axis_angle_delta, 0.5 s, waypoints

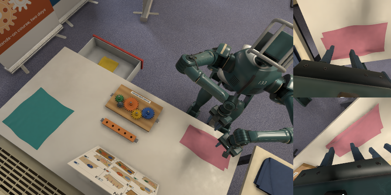R 429 -59 924, 28 2 -96, 41 90 14, 51. L 535 40 921, 11 1 -99, -42 -91 -6, 49. Base. Camera 934 -277 1955, -40 -17 -90, -51 86 6

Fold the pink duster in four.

right position: 2.1 4.8 -1.3; rotation: -0.28 0.16 0.95 23.9
left position: 2.8 -5.0 -1.4; rotation: -0.11 0.24 0.97 24.4
base: 0.0 0.0 0.0
